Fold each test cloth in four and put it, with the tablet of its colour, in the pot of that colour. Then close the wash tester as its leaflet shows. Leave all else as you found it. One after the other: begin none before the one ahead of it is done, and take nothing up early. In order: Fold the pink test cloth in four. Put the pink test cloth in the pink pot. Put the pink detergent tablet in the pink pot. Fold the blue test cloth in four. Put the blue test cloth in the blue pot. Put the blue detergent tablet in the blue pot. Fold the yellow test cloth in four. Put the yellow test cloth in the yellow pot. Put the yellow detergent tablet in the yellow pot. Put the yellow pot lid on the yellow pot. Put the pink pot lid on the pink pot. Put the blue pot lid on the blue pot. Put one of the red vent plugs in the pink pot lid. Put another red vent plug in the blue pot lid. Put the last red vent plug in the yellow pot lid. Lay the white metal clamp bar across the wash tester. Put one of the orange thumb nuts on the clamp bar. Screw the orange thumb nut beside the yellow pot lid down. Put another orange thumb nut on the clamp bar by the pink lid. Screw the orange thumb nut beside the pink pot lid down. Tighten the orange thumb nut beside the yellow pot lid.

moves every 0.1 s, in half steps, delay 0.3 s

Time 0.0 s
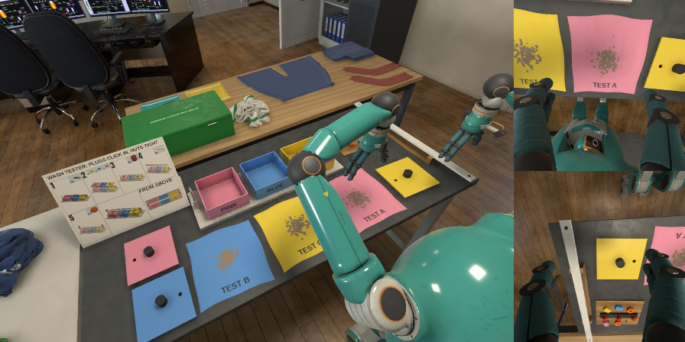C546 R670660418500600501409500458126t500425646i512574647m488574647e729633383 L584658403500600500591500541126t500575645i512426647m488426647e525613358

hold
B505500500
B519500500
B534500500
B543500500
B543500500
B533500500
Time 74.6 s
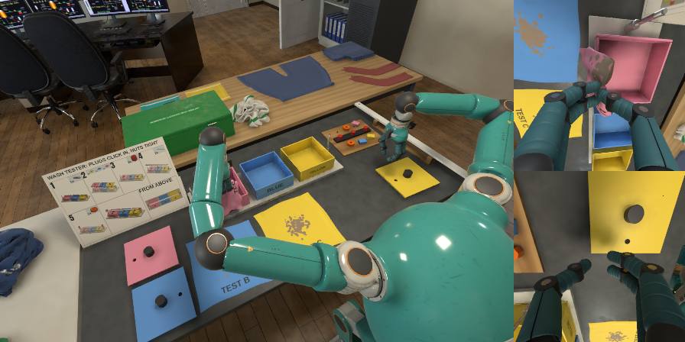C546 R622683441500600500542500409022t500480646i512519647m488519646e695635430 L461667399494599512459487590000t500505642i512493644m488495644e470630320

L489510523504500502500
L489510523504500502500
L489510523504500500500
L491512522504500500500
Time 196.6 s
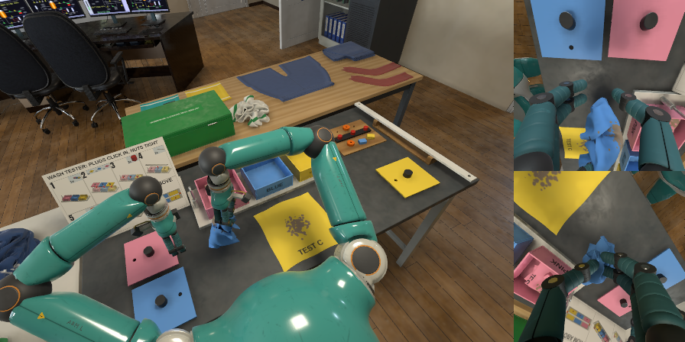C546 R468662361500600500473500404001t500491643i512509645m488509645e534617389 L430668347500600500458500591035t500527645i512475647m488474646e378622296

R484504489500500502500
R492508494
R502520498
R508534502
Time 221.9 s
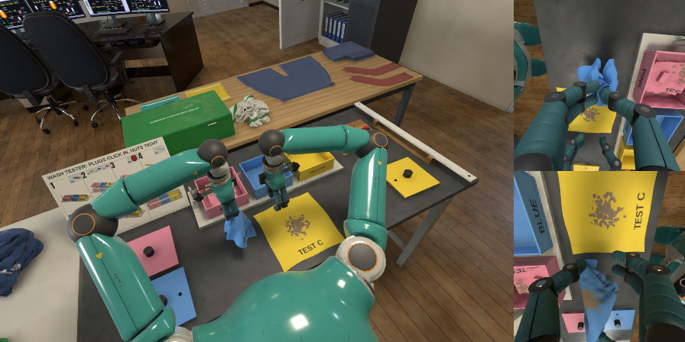C546 R506665379500600500542500409036t500473646i512526647m488526647e577627392 L468660365500600500457500590000t500509644i512493645m488491645e405612326

L473530487
L473532487
L473532487
L473532487
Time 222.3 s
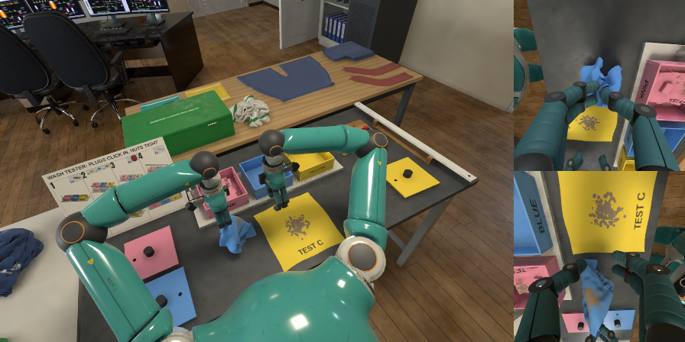C546 R506665379500600500542500409036t500473646i512526647m488526647e577627392 L462667362500600500458500591000t500509644i512493645m488491645e398615322

L475530489
L475532489
L475532489
L473532487
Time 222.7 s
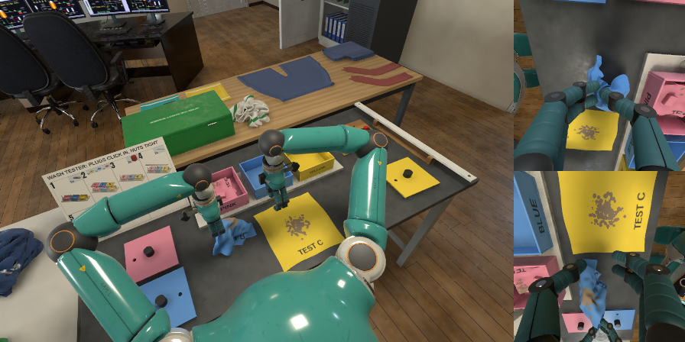C546 R506665379500600500542500409036t500473646i512526647m488526647e577627392 L456674359500600500458500591000t500509644i512493645m488491645e393618319

L475530487
L475530487
L473530487
L473532487
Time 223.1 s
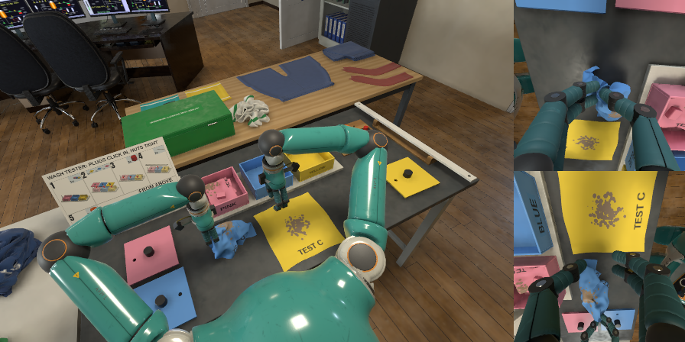C546 R506665379500600500542500409036t500473646i512526647m488526647e577627392 L450681357500600500458500591000t500509644i512493645m488491645e387622315

L473530487
L473528489
L473528487e481510475
L471530487e483510475
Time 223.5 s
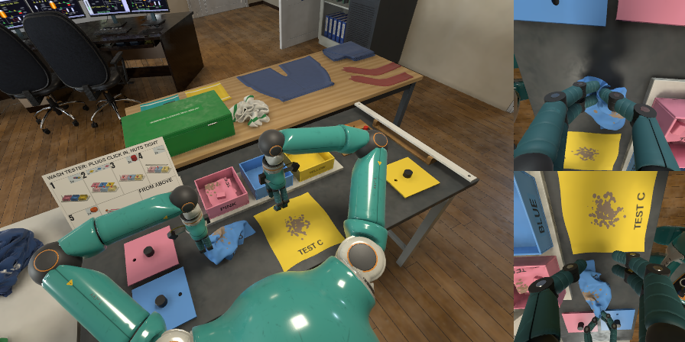C546 R506665379500600500542500409036t500473646i512526647m488526647e577627392 L445688354500600500458500591000t500509644i512493645m488491645e383626311

L471528487e481512473
L471528487
L471526485
L473524487
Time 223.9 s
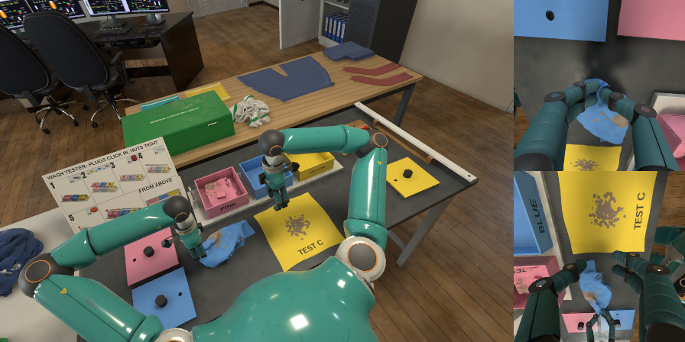C546 R506665379500600500542500409036t500473646i512526647m488526647e577627392 L438694351500600500458500591000t500509644i512493645m488491645e379629306

L477520489
L484514493
L490508496
hold
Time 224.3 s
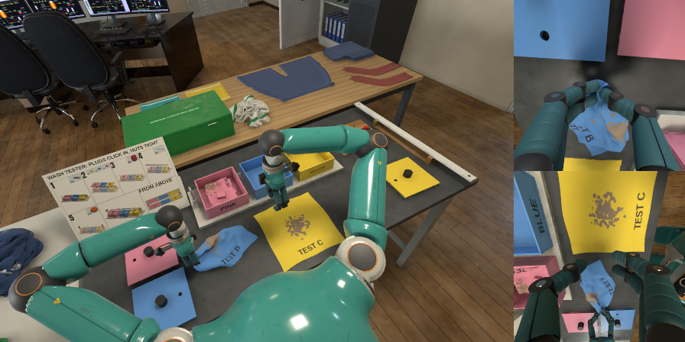C546 R506665379500600500542500409036t500473646i512526647m488526647e577627392 L432700348500600500458500591000t500509644i512493645m488491645e375632300

L498502500
hold
hold
R494506498500498500500
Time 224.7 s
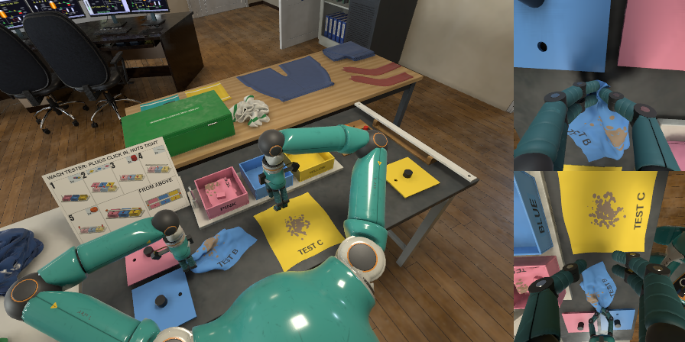C546 R506665379500600500542500409036t500473646i512526647m488526647e577627392 L430701347500600500458500591000t500509644i512493645m488491645e375632299

R488512495500496500500t500501500m500499500
R478522491500494500500i500499500
R469532486500490500500i500499500
R463542484500488500500t500504499i500497499m500497499
R459550484500488500500t500503500i500497500m500497500
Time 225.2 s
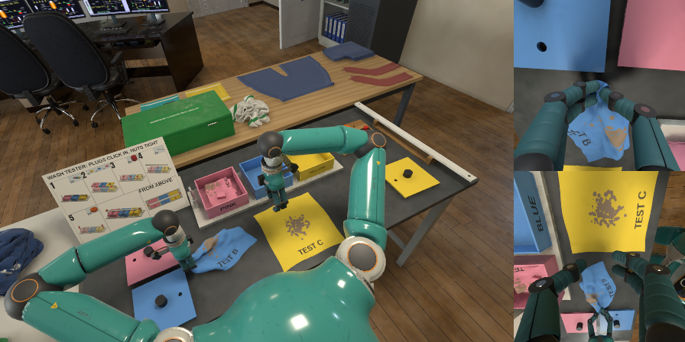C546 R504667379500600500544500410036t500473646i512526647m488526647e574628394 L430701348500600500458500591000t500509644i512493645m488491645e375632299

R459552484500486500500t500503499m500497499e457518514
R459552484500486502500t500502500i500498500m500498500e457514510
R461552484502486502500t500502500e457520510
R463552484502486500500t500506499i500496499m500496499e453524510
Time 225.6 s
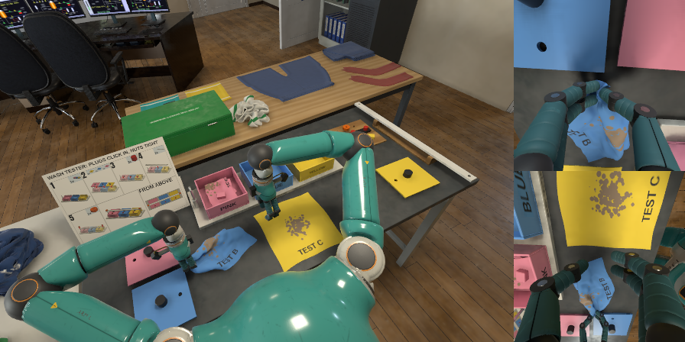C546 R496677375500600500552500414030t500476645i512523646m488523646e565632397 L430701348500600500458500591000t500509644i512493645m488491645e375632299

R463554486500486500500t500501500i500499500m500499500
R463554488500488502500t500505498i500496499m500496499
R469552488500488502500t500497501i500500501m500501501
R474544491500488500500t500497501
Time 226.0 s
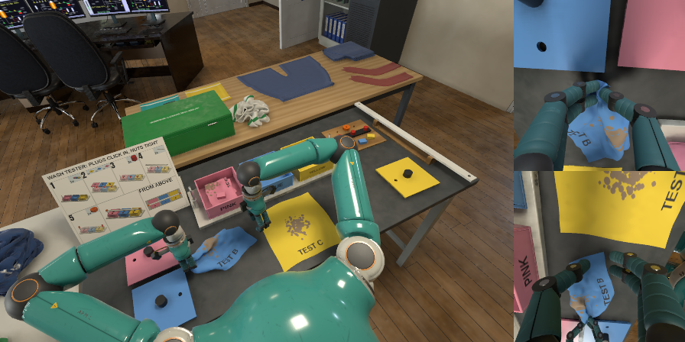C546 R487688372500600501561500421023t500480645i512521646m488520646e555637399 L430701348500600500458500591000t500509644i512493645m488491645e375632299

R482532495500492500500
R488518497500496502500
R496508498
hold
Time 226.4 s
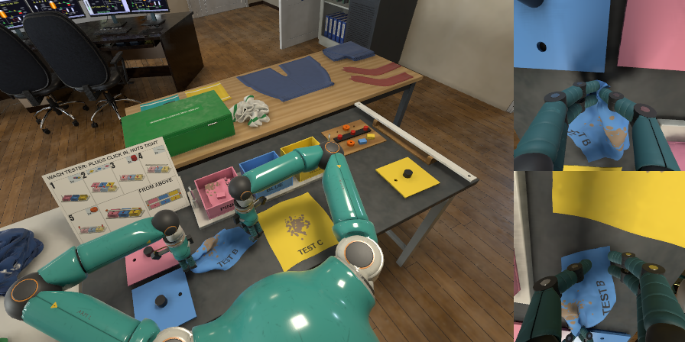C546 R480699370500600500568500426025t500479645i512521647m488520647e548642400 L430701348500600500458500591000t500509644i512493645m488491645e375632299

R500500500
hold
hold
R500506500
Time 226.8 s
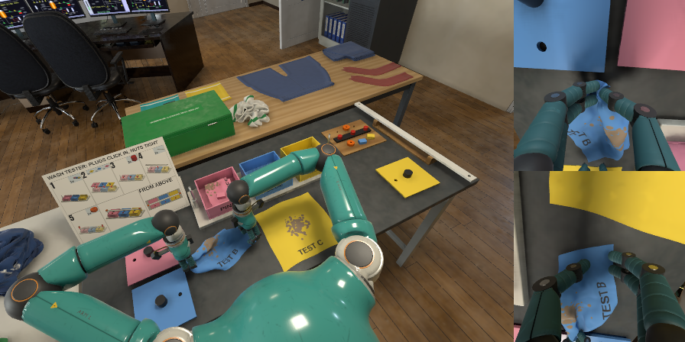C546 R479700370499600500568501427026t500478645i512521647m488521647e548643400 L430701348500600500458500591000t500509644i512493645m488491645e375632299

R500512500
R500514500
R500514500
R500514500
R500514500
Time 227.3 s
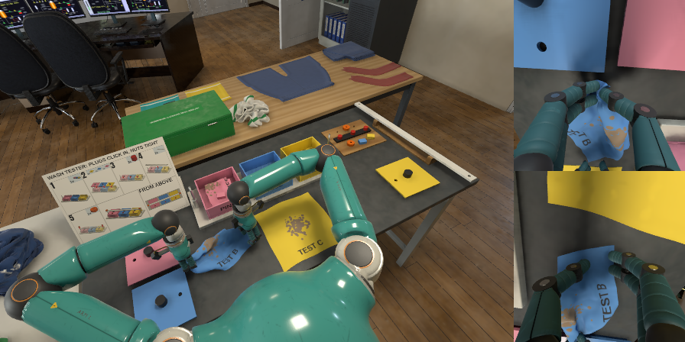C546 R479702370499600500568501427026t500478645i512521647m488521647e548644400 L430701348500600500458500591000t500509644i512493645m488491645e375632299

R500514502
R500512502
hold
R500506500m500499500
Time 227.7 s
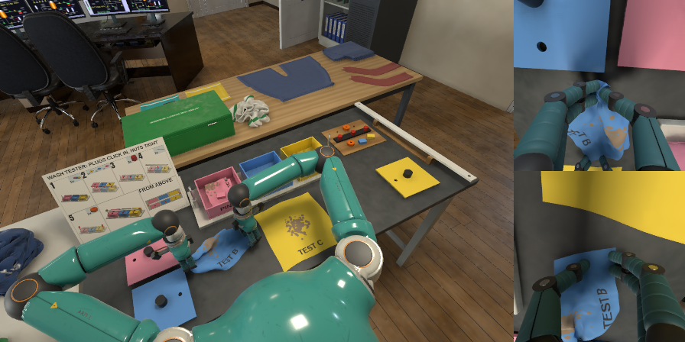C546 R479705370499600500568500427026t500478645i512521647m488521647e548646401 L430701348500600500458500591000t500509644i512493645m488491645e375632299

Rt500504499i500496499m500496499
Rt500508497i500493498m500493498
R500506500t500511497i500492498m500492498
hold
Rt500502500i500498500m500498500
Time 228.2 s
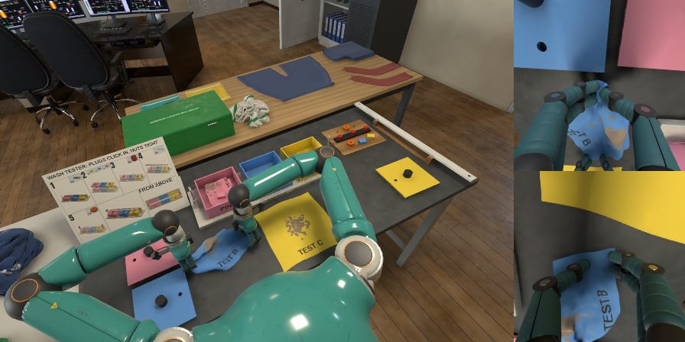C546 R479706370499600500568501427019t500482644i512517646m488518646e548646401 L430701348500600500458500591000t500509644i512493645m488491645e375632299

hold
Rt500496501i500503501m500503501
Rt500495503i500504502m500504502
Rt500494503i500505502
Rt500498501i500502501m500502501
Rt500503499i500498500m500497500
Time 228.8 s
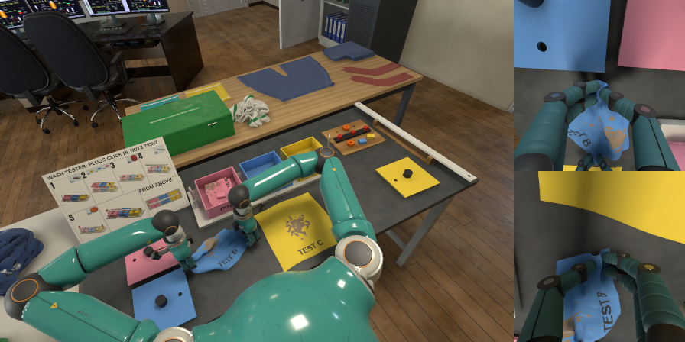C546 R479706370499600500568501427010t500486643i512513645m488514645e548647401 L430701348500600500458500591000t500509644i512493645m488491645e375632299

Rt500507497i500494498m500494498
Rt500508497m500494498
Ri500495499m500495499
hold
Rt500502500i500497500
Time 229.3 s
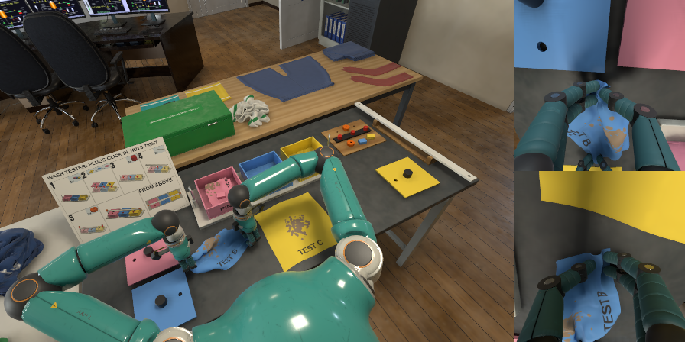C546 R479706370499600500568501427005t500489642i512511644m488511644e548647401 L430701348500600500458500591000t500509644i512493645m488491645e375632299

Rt500503500m500498500
hold
Rt500504499i500497499m500497499
Rm500496499
Rt500504499i500496499
hold
hold
Rt500505498m500496499
hold
Ri500495499
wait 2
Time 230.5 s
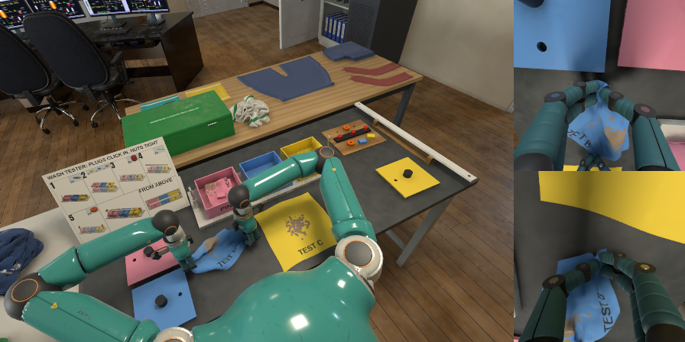C546 R479706370499600500568501427000t500493643i512508645m488508645e548647401 L430701348500600500458500591000t500509644i512492645m488491645e375632299

Rm500495499
hold
Rm500495498
Rt500506498
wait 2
Ri500495498 Lt500495498i500504499m500504499
Lt500500499i500499500m500501500
Lt500505501i500494501m500496501
Lt500507502i500493501m500494501
Lt500507502i500494501
Lt500504501
Lt500508500i500492500m500492500
L498498500
L494492498i500494500
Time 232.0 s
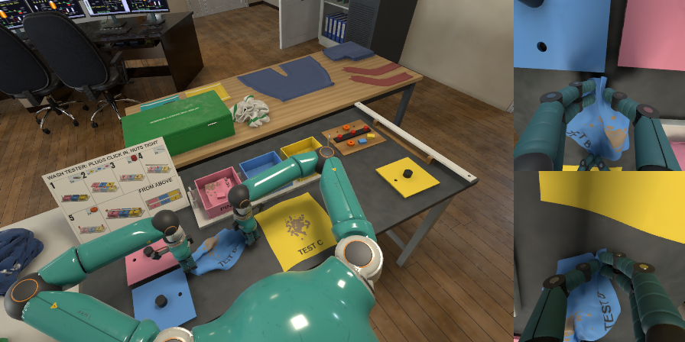C546 R479706370499600500568501427000t500493643i512508645m488508645e548647401 L430701348500600500458500591013t500516645i512486646m488486646e375632299

L492484496
R500500500 L488470491
R498494500 L483452487
R494480498e496480498 L475438483
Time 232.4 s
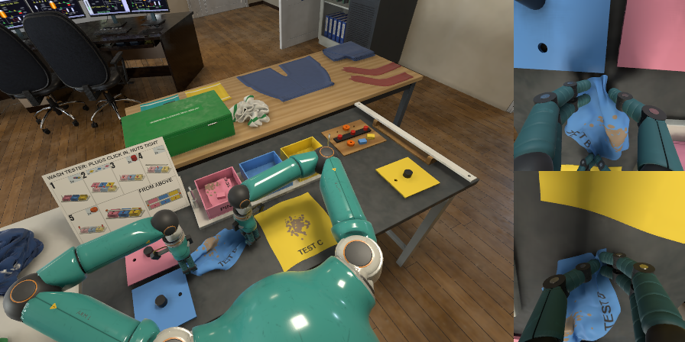C546 R479706370499600500568501427000t500493643i512508645m488508645e548647401 L429700347500600500458500591026t500522645i512479646m488479646e374632297

R490462494 L471430477
R488448491m500495498 L471430473t500498500i500501500m500501500
R486440491 L475438469t500495498i500504499m500504499
R484436491 L479452473t500498500i500501500m500501500
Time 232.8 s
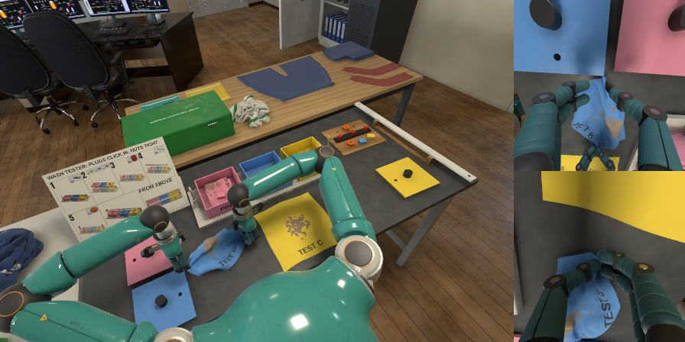C546 R478703370499600500568501427000t500493643i512507645m488507645e547643400 L425689344500600500458500591027t500523645i512478646m488478646e373628289

R482434489 L487468481t500501500e501488474
R481436487 L492482490t500503501
R479436485
R477438485
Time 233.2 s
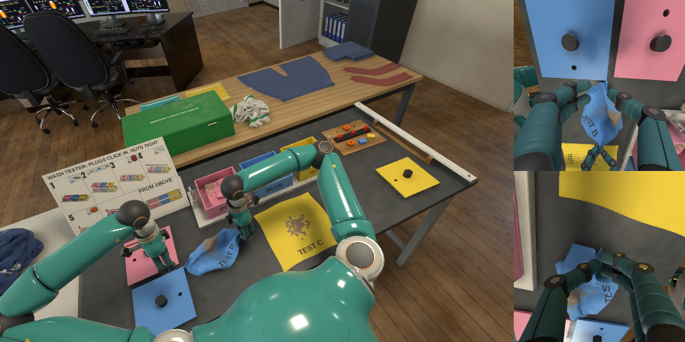C546 R475689367499600500568501427000t500493643i512507645m488507645e543636398 L420677338500600500458500591022t500520645i512480646m488480646e373626280

R475438485e473460481
R477438485
R479438485
R479436485
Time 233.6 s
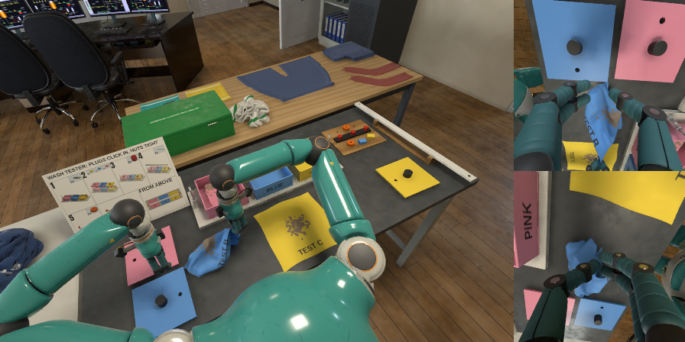C546 R471675364499600500568500427000t500493643i512507645m488507645e537628395 L419675337500600500458500591025t500522645i512480646m488480646e373626280

R479438487
R480436489500502500500
R484434491500508500500e483462475
R486436491500512500500e487458473
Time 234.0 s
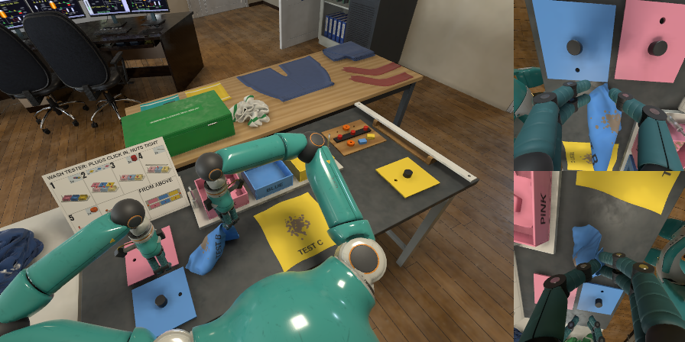C546 R466662361500600500568500427000t500493643i512507645m488507645e531621390 L419675337500600500458500591025t500522645i512480646m488480646e373626280

R488436491500514500500e487460471
R488434493500516500500
R490432494500516500500
R492436496500516500500
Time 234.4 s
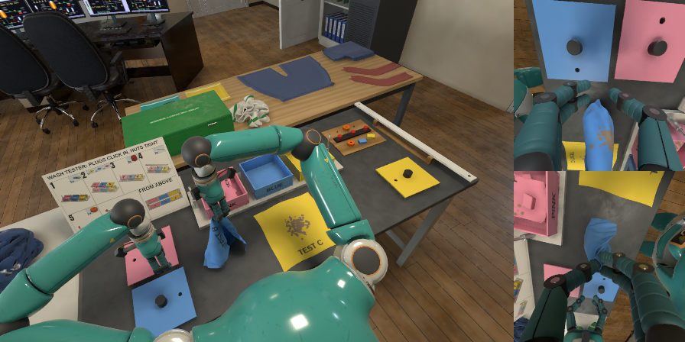C546 R463647358500600500564500423000t500493643i512507645m488507645e528613385 L419675337500600500458500591025t500522645i512480646m488480646e373626280

R492446496500514500500
R494456498502510500500
R496472498502506500500
R498484500
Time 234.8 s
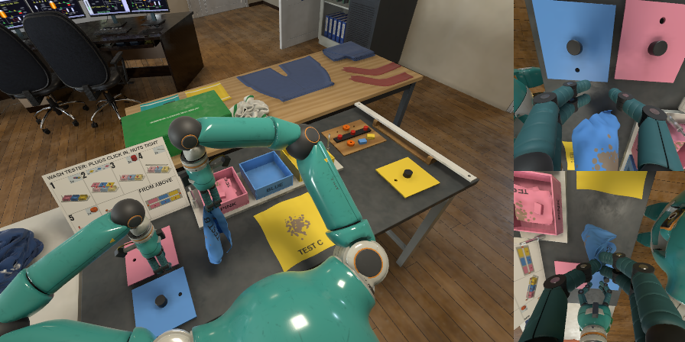C546 R461633357500600500554500416000t500493643i512507645m488507645e525607378 L419675337500600500458500591025t500522645i512480646m488480646e373626280

R500494500
hold
hold
hold
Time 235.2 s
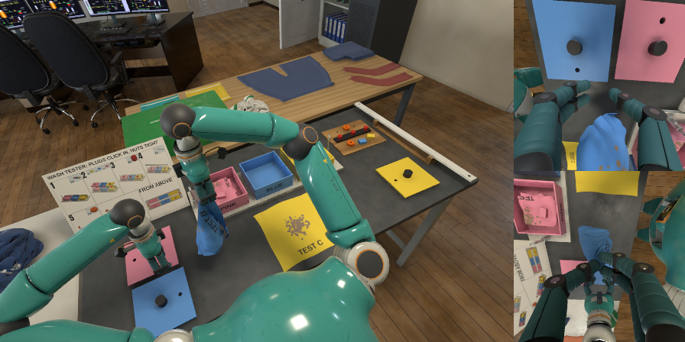C546 R460627357500600500550501414000t500493643i512507645m488507645e523605376 L419675337500600500458500591025t500522645i512480646m488480646e373626280

hold
hold
hold
hold
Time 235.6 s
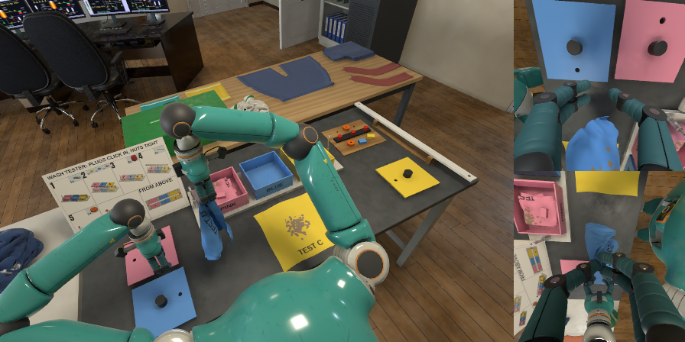C546 R460627357500600501550501414000t500493643i512507645m488507645e523605376 L419675337500600500458500591025t500522645i512480646m488480646e373626280

hold
hold
hold
hold
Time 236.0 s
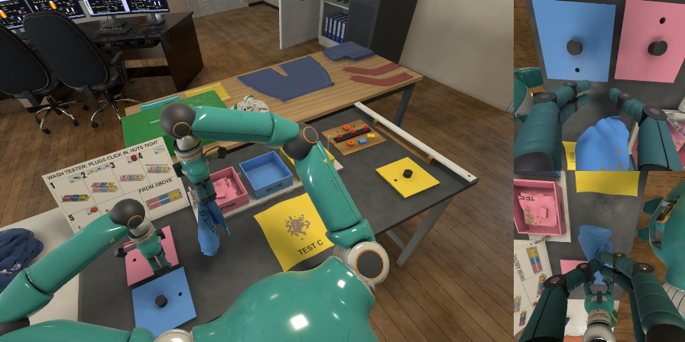C546 R460628357500600501550501414000t500493643i512507645m488507645e523605376 L419675337500600500458500591025t500522645i512480646m488480646e373626280

hold
hold
hold
hold
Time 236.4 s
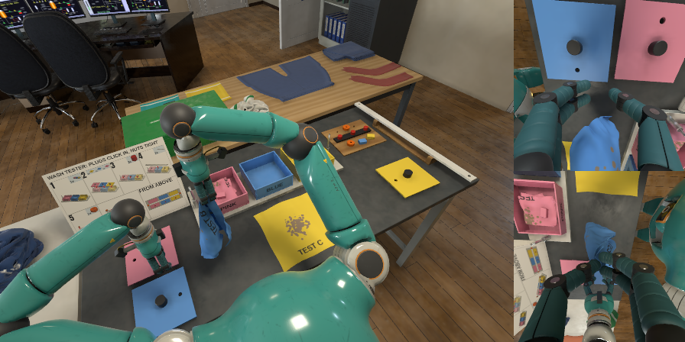C546 R460628357500600501550501414000t500493643i512507645m488507645e523605376 L419675337500600500458500591025t500522645i512480646m488480646e373626280

hold
hold
hold
hold
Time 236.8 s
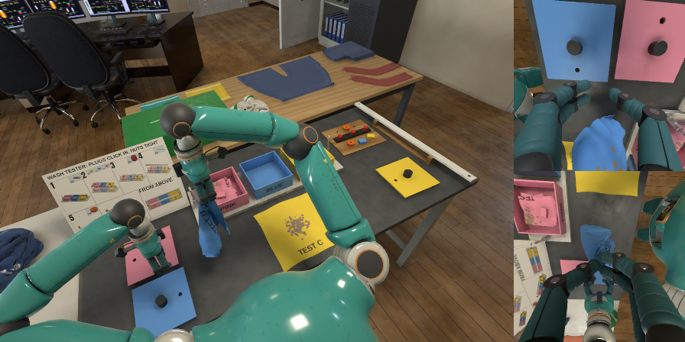C546 R460628357500600501550501414000t500493643i512507645m488507645e523605376 L419675337500600500458500591025t500522645i512480646m488480646e373626280

hold
hold
hold
hold
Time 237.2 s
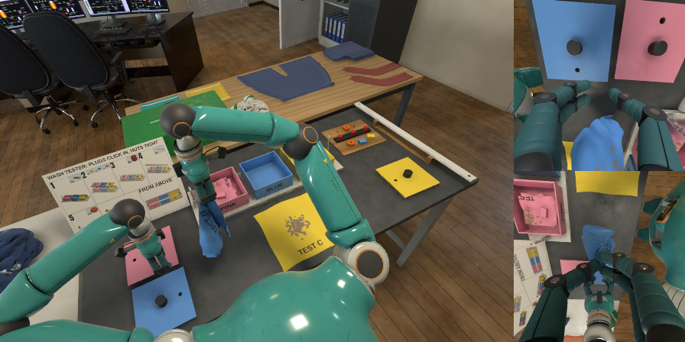C546 R460628357500600501550501414000t500493643i512507645m488507645e523605376 L419675337500600500458500591025t500522645i512480646m488480646e373626280

hold
hold
hold
hold
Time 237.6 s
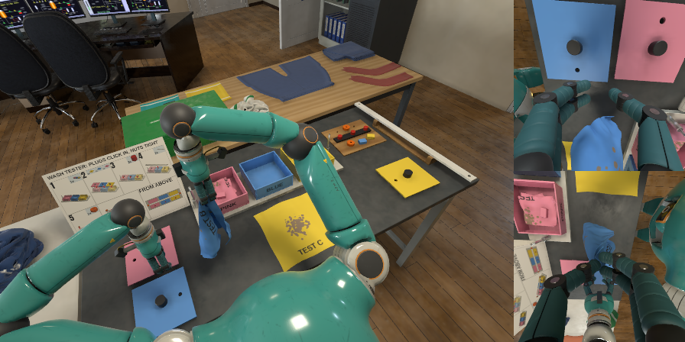C546 R460628357500600501550501414000t500493643i512507645m488507645e523605376 L419675337500600500458500591025t500522645i512480646m488480646e373626280

hold
hold
hold
hold
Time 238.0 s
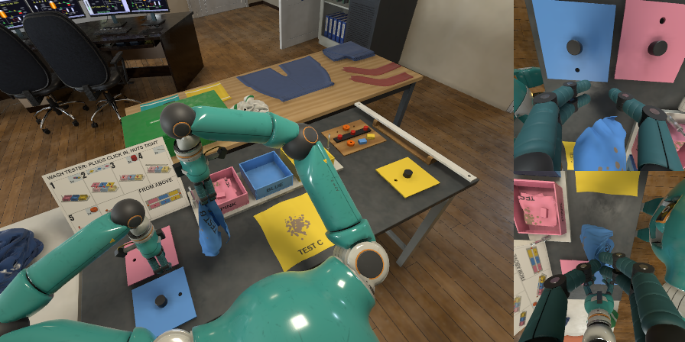C546 R460628357500600501550501414000t500493643i512507645m488507645e523605376 L419675337500600500458500591025t500522645i512480646m488480646e373626280

hold
hold
hold
hold
